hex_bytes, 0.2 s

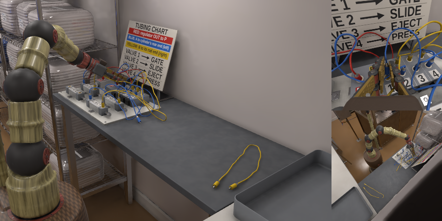R -215 544 1671, 77 55 33, 40 0 -92, 11. Camera 635, 0 39 92, 100 0 0

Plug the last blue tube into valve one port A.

7C98017E9800800800FFF
